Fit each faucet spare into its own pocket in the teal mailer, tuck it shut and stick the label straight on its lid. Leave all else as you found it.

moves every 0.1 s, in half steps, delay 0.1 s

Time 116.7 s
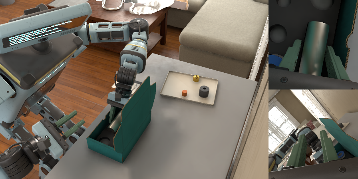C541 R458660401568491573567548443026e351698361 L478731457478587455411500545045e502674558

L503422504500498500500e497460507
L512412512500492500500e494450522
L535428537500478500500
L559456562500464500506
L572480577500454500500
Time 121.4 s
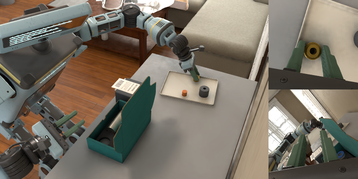C541 R458660401568491573567548443026e351698361 L577732539550586488477500403030e491673595

L496446498
L488420492
L477414482500502500500
L453428464500506500500
L429454445500510500500
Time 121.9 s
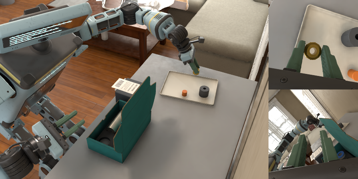C541 R458660401568491573567548443026e351698362 L573715536550586488476500403030e490668597

L417476438500512500500
L413490436499512502500e497490501
L411494432499512502500e499486497
L411496432500512500500e503484490
L413494431500512500500
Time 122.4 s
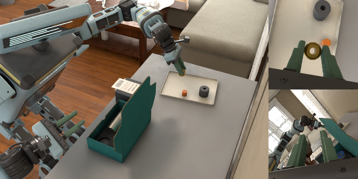C541 R458660401568491573567548443026e351698361 L552710521549586483467500406030e489666598

L412496433500510500500
L411494430500512500500
L414496430499512502500
L419498425499512502500e521480448
L422500422500512500500e522478440
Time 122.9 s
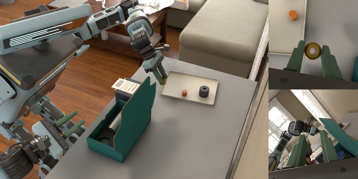C541 R458660401568491573567548443026e351698361 L526709501546586477456500410030e493661589

L424500419500514500500e521476433
L425504417500514500500
L430504415500512500500
L434504412499512502500
L434504411499514502500e510484407
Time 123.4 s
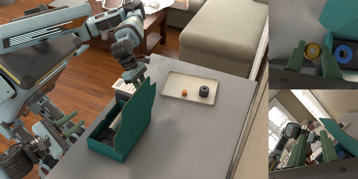C541 R458660401568491573567548443026e351698361 L506710479543586472446500416030e498657567

L434506411500514500500
L437506414500512500500
L440506418498512499500
L454504435498510499500e492498429
L468502456500506500500e492496452
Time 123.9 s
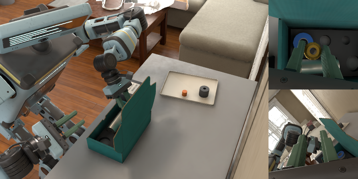C541 R458660401568491573567548443026e351698361 L489711456540586467436500423030e498655542

L484500479e495494478
hold
hold
hold
L518508486
